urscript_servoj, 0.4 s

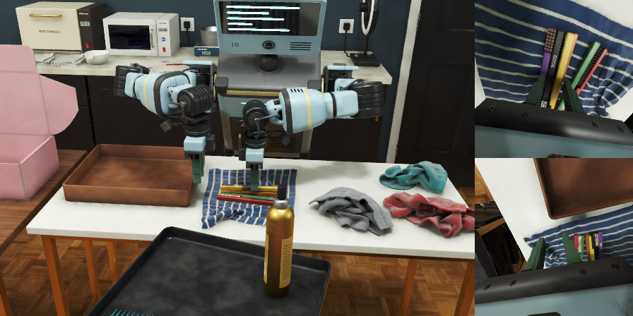R joints 145 31 -99 85 106 -92 -37, 584 -165 904, 1 1 -100, -100 0 -1, 31. L joints 140 9 -99 94 104 -83 -6, 483 -21 834, 0 1 -100, 100 3 0, 34. Torso joints 261. Base. Camera 1674 38 1477, -90 -8 -43, -9 100 1
servoj([2.5237, 0.5326, -1.7205, 1.4789, 1.8416, -1.6033, -0.6394]) # right
rq_move(183) # right
servoj([2.4484, 0.1623, -1.7312, 1.6329, 1.8093, -1.4475, -0.1044]) # left
rq_move(177) # left
set_torso([0.261])
set_base([0.000, 0.000, 0.0000])

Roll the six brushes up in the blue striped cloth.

servoj([2.4591, 0.1558, -1.7063, 1.5727, 1.8263, -1.4864, -0.1867]) # left
